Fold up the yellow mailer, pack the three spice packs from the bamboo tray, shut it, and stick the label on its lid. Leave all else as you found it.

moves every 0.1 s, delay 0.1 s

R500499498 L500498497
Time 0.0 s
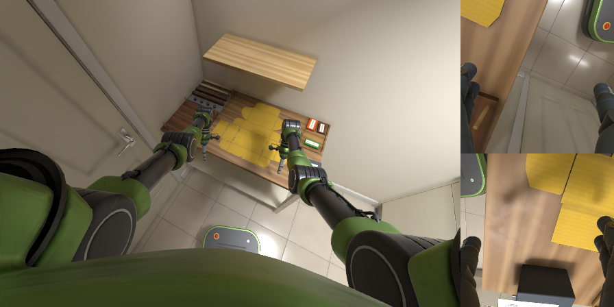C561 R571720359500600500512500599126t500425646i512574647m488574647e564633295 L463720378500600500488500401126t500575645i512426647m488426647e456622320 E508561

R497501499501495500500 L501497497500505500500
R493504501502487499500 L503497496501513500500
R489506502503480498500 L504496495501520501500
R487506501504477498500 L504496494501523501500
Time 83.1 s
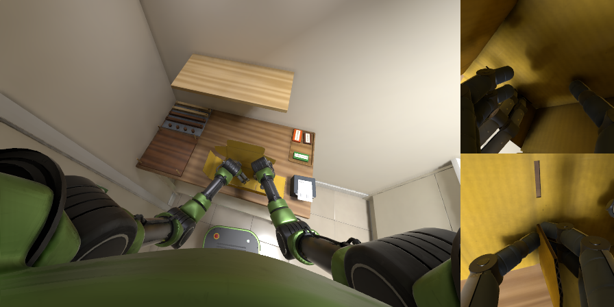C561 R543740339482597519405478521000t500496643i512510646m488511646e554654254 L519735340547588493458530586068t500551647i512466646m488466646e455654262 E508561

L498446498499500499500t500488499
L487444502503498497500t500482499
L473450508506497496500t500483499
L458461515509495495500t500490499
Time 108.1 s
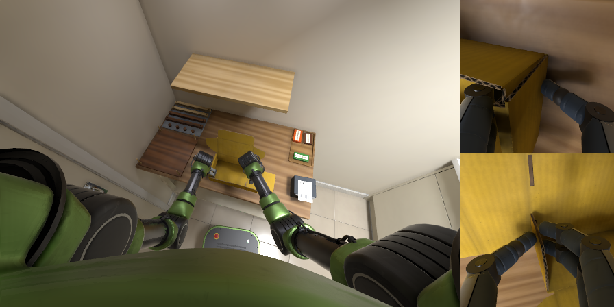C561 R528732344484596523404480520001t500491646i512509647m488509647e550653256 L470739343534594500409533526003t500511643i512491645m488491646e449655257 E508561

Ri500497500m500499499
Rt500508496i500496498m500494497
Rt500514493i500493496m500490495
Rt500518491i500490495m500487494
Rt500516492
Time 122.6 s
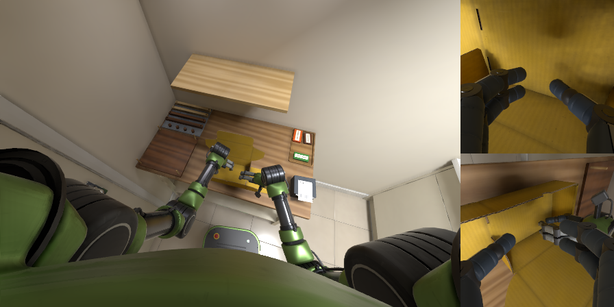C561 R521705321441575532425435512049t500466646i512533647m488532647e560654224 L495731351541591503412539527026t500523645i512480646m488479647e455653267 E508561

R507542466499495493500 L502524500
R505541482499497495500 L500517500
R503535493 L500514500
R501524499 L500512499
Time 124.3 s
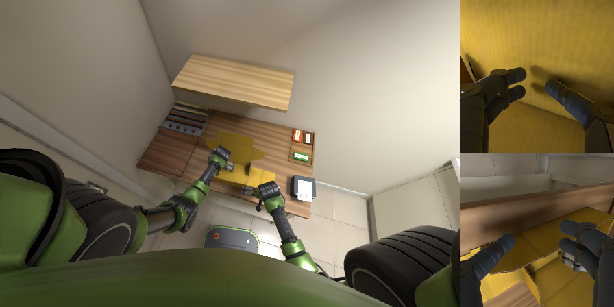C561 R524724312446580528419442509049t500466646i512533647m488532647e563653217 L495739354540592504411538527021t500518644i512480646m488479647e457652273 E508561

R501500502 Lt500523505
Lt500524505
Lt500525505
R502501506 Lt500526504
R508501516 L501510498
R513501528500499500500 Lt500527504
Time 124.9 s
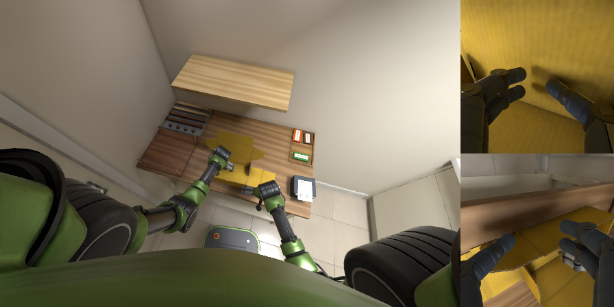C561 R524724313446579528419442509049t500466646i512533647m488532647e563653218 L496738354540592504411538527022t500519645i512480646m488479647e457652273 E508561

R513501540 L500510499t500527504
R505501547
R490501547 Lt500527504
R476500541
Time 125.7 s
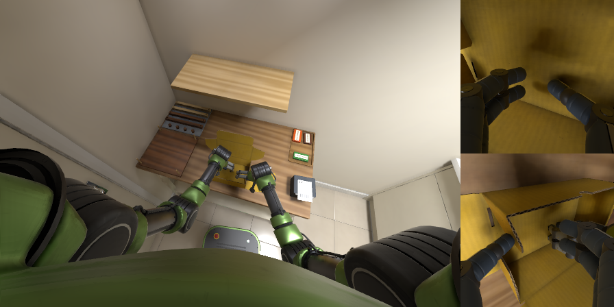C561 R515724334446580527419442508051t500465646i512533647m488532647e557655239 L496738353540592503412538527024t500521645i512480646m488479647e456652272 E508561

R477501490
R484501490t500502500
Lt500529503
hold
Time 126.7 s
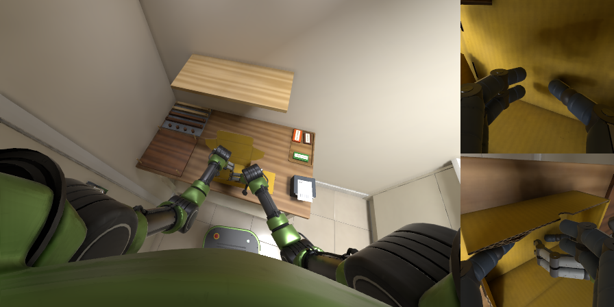C561 R508724331446579527419442508050t500466646i512533647m488532647e556655239 L496738353540591503412538527025t500522645i512480646m488479647e456652272 E508561

R536501511
R544500504
R549496494499500499500t500499501
R552494489497501496500 Lt500530503
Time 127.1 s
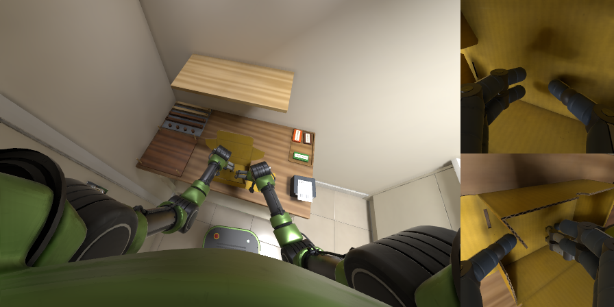C561 R518724334446579527419442508048t500468645i512533647m488532647e557655239 L496738353540591503412538527025t500521645i512480646m488479647e457652272 E508561

R557496489492501491500
R561503493488502486500
R562512497486502483500 Lt500529503
R560521499486502482500
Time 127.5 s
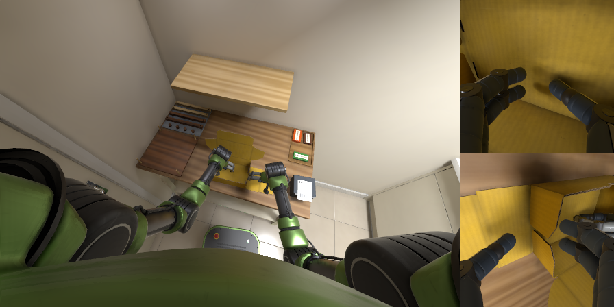C561 R540723330454587521414451514049t500467646i512533647m488532647e557655238 L496738354540591504412538527026t500522645i512480646m488479647e456652273 E508561

R555526500486502482500
R544529500488501484500
R526530501492501488500
R509529502
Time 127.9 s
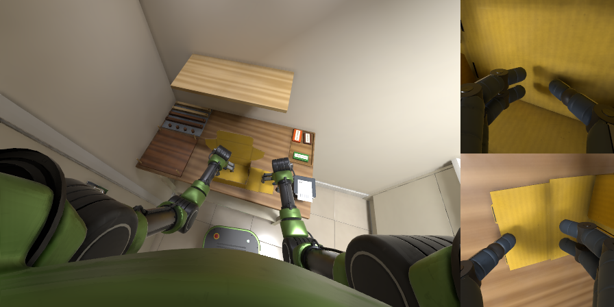C561 R558732329472596508407471521049t500467646i512533647m488532647e557655246 L496738353540591503412538527025t500522645i512480646m488479647e456652272 E508561

R500524503
R497517502
hold
Rt500499500
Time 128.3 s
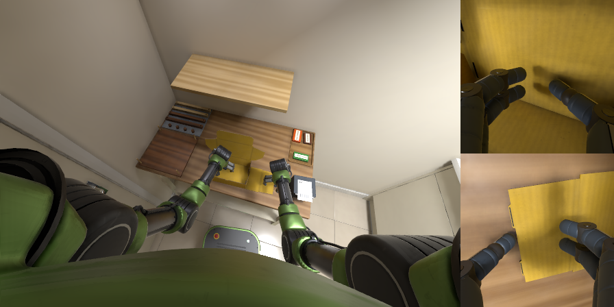C561 R560739330476597506406475522049t500467646i512533647m488532647e557655249 L496738353540591503412538527025t500522645i512480646m488479647e456652272 E508561

R498504501499500500500 Lt500528504
hold
hold
R494503502t500498501 L498510500t500528503
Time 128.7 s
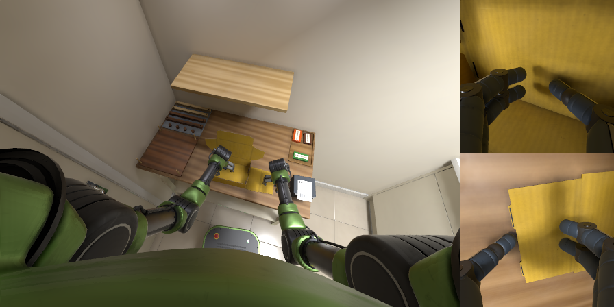C561 R560739330477597506405477522048t500467645i512533647m488532647e557654249 L496738353540591504412538527025t500522645i512480646m488479647e456652273 E508561

R490503503
R487503504 L498509500
R486504504
R489504503500501502500
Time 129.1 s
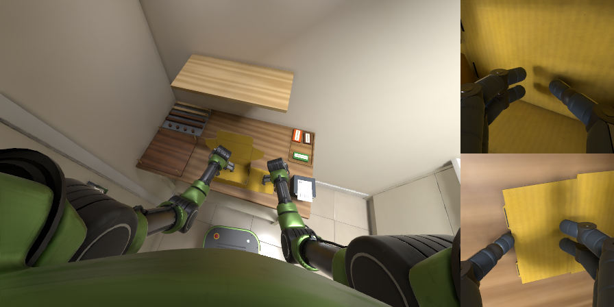C561 R558739330478597505405477522051t500465646i512533647m488532647e556654250 L496738353540591503412538527026t500522645i512480646m488479647e456652273 E508561

R493504502
Rt500504500
Rt500505500
Rt500506500
Rt500507500
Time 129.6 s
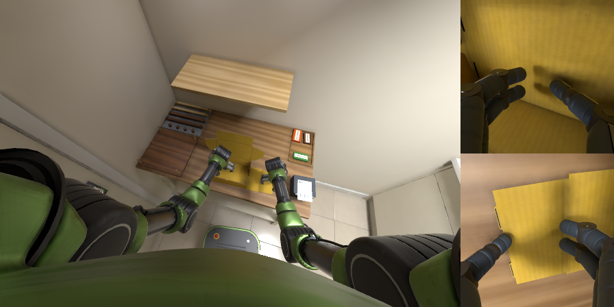C561 R556739331478597506405477523053t500463645i512533647m488532647e556654251 L496738353540591503412538527026t500523645i512480646m488479647e456652272 E508561

Lt500526503
Rt500507500
R496502501t500507500
R496498501501500504500t500508500
R496492501502500507500
R497485501502500509500
R496478502503500512500t500509499 Lt500525504
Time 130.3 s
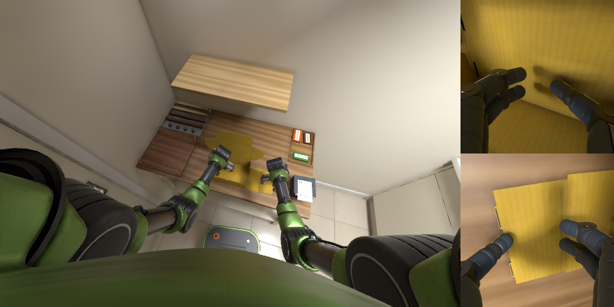C561 R556736330473596507407472523052t500463646i512533647m488532647e556655248 L496738353540592503412538527027t500523645i512480646m488479647e456652272 E508561

R494474502504499514500t500510499 L498510498
R491472503504499516500t500511498 Lt500524504
R488472504504500517500t500512498 Lt500523503
R486475505504500517500
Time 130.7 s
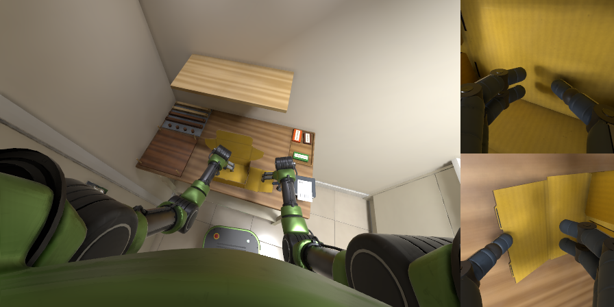C561 R554727331458590510412457521052t500463646i512533647m488532647e557655245 L495737354540592504411537527028t500525647i512480646m488479647e456652272 E508561

R485480505504500515500t500512498 Lt500521503
R486487504503500512500t500512498
Lt500520502
Lt500520502
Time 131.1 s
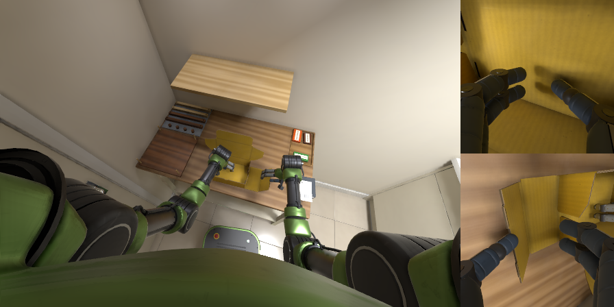C561 R551721332447584513418446520044t500472644i512533647m488532647e557655244 L495737354540592504411537528028t500525647i512480646m488479647e456652272 E508561

Rt500502500 Lt500519502
Rt500498501
Rt500495502
Rt500494502
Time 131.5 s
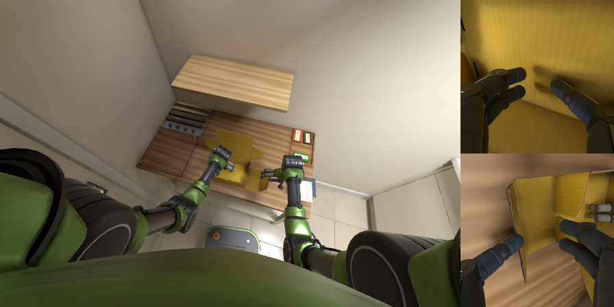C561 R551721332446583513419444520040t500475643i512533647m488532647e557655243 L496738353540592504411537528027t500524646i512480646m488479647e456652272 E508561

R504501500t500493502 Lt500519503
R512501497t500493502
R521512495t500494502 Lt500518503
R527525494500500499500t500497501
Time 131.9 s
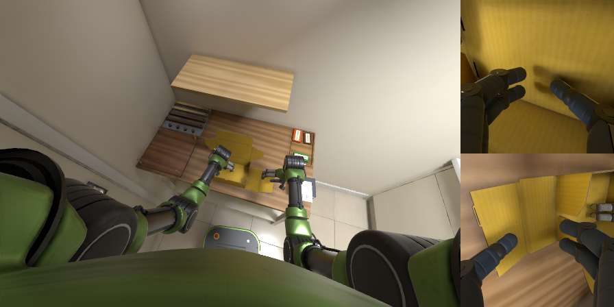C561 R553721331445583513420444520048t500468646i512533647m488532647e558655243 L496738353540592504411538528027t500523645i512480646m488479647e456652272 E508561

R525536494t500499500
R520540495500500498500t500500499
R505532499499500497500
R490520503499500496500
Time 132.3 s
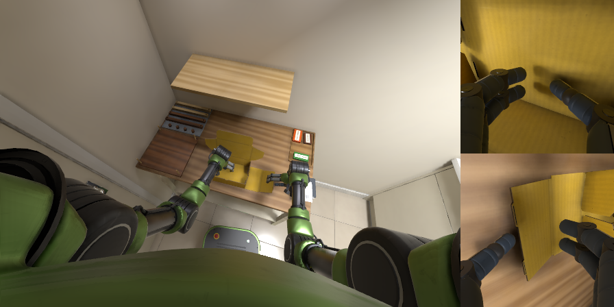C561 R561733329446583513419445520050t500466646i512533647m488532647e558655244 L496738353540592504411538528027t500523645i512480646m488479647e456652272 E508561

R476509507499500496500
R469503508500500497500 Lt500518504
R466501509500500497500
R467499509
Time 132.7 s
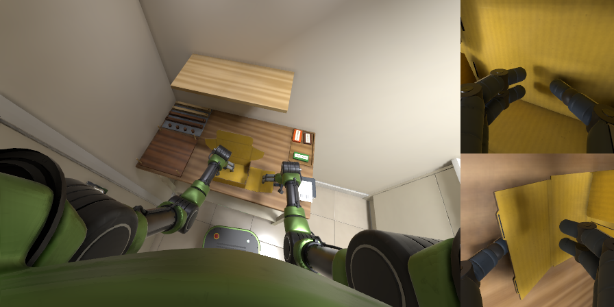C561 R554736331450586512417448520050t500466645i512533647m488532647e558655246 L496738353540592504411538527026t500523646i512480646m488479647e456652272 E508561

R473493507500500498500
R480486505501500499500 Lt500518503
R484478503502500499500
R485471503504500499500t500501500
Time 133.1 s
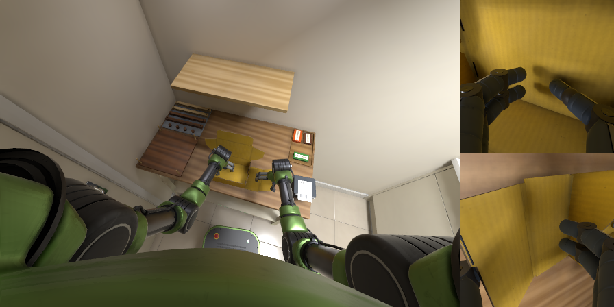C561 R546733333452587513416450520050t500465645i512533647m488532647e557655246 L496738353540592504411537527026t500522646i512480646m488479647e457652272 E508561

R481466504505500499500
R477464505506500499500
R470467506506500499500t500503500
R466470508505500499500
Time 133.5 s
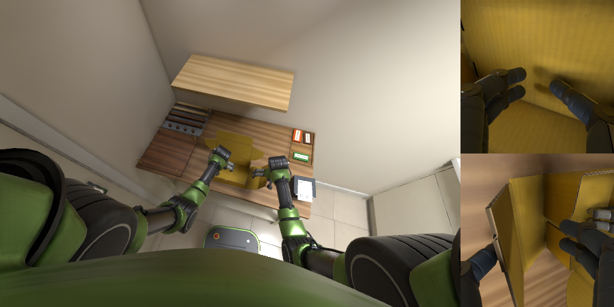C561 R539722334453586518415450517051t500464646i512533647m488532647e557655242 L495738353540592504411537528026t500523646i512480646m488479647e456652272 E508561

R462476509504500499500t500503500
R461482510503499500500t500503500
R463488509502499500500 Lt500517503
R467493508
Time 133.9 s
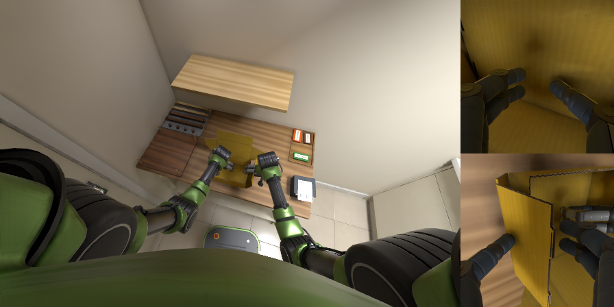C561 R527714337454586523414451514050t500466646i512533647m488532647e556655243 L496738353540592504411537528026t500523646i512480646m488479647e457652272 E508561

R473497507
R478499506
R486500504
R493500502
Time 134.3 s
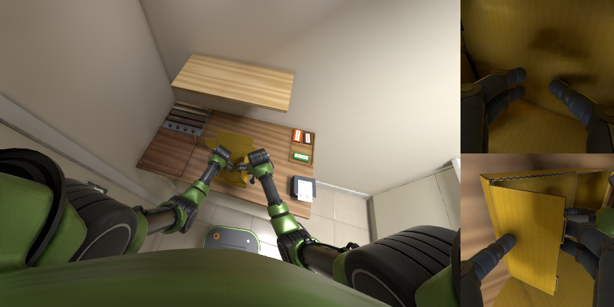C561 R518713339454586523414451514049t500466646i512533647m488532647e554655246 L496738353540592504411538528026t500522645i512480646m488479647e457652272 E508561

hold
hold
R510500498t500504499
R522498495
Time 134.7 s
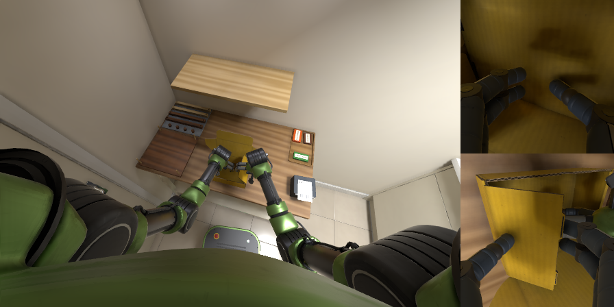C561 R517712339454586523414451514051t500465646i512533647m488532647e554655247 L495738353540592504411537528026t500522645i512480646m488479647e456652272 E508561

R536496491
R545494488501501500500
R554494486
R558494485500500499500
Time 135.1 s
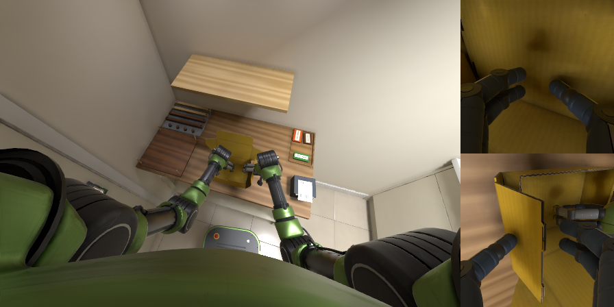C561 R529711336454586523414450514047t500468645i512533647m488532647e556655242 L496738353540592504412538528026t500522645i512480646m488479647e457652272 E508561

R555495486500500498500t500499500
R548497488499500497500t500498501
R536499491499501497500
R525499494
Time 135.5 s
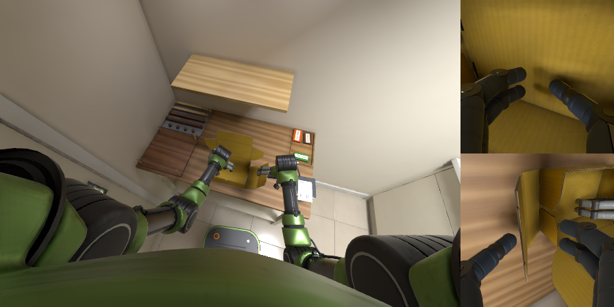C561 R547709332455586523414452514048t500467645i512533647m488532647e557655236 L496738353540592504412538528026t500522645i512480646m488479647e456652272 E508561

R513500497
R506500499500500499500
R501500500 Lt500518504
hold
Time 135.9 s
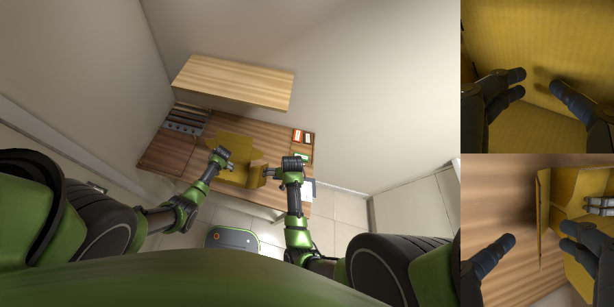C561 R553709330457587523413453514049t500466646i512533647m488532647e557655234 L496738353540592504411538528026t500522645i512480646m488479647e457652272 E508561

hold
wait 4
R509499494500500498500
R519499487501501496500
R529505481502501494500
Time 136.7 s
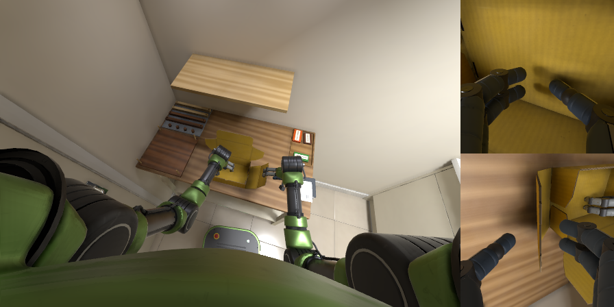C561 R553709330457587523413454514049t500466646i512533647m488532647e557655234 L496738353540592504411538528026t500522646i512480646m488479647e457652272 E508561

R531513480502501493500
R523526486500500495500
R508535494498500498500 Lt500518503
R487529504
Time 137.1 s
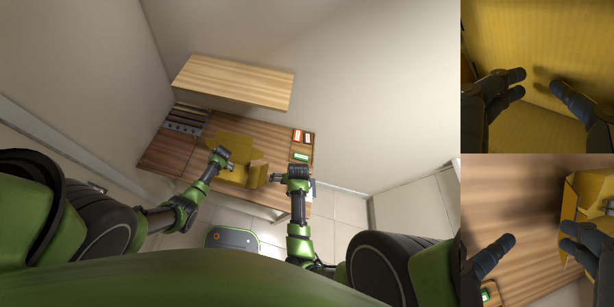C561 R563713324463590525410459514049t500466646i512533647m488532647e556655228 L496738353540592504412538528026t500523646i512480646m488479647e457652272 E508561

R470516509498500501500
R459503512499500502500
R455496512499500503500
R455494512499500504500
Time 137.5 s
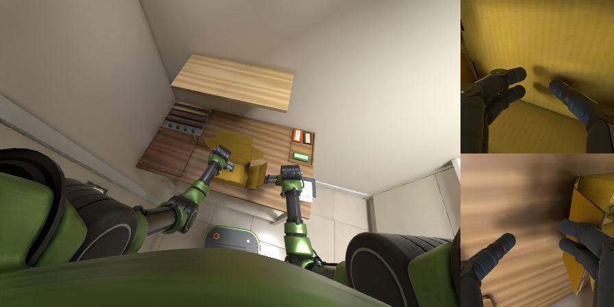C561 R556720326463590523410459515049t500466646i512533647m488532647e557655230 L496738353540592504411537528026t500522646i512480646m488479647e456652272 E508561

R455494512499499505500
R455497512499499506500
R457499512499499507500
R460503511499499508500 Lt500517503
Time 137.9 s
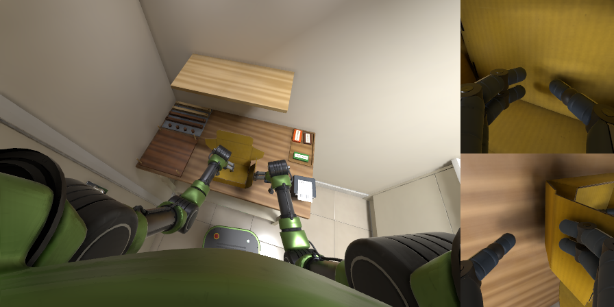C561 R538718330457588522413454515049t500466646i512533647m488532647e557655236 L496738353540592504411537528026t500522646i512480646m488479647e457652272 E508561

R464506510499499507500
R469507508499499506500
R475508505
R480507504500500503500
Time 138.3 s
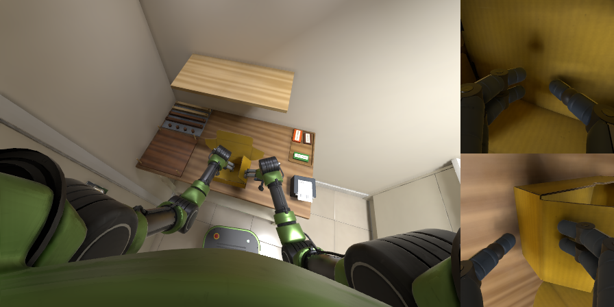C561 R527719332451585521416448515048t500466646i512530646m488532647e557655239 L496738353540592504411537528026t500522645i512480646m488479647e457652272 E508561

R483507502499500502500i500504501
R489505502i500505502
R494503501
R498502501i500504501
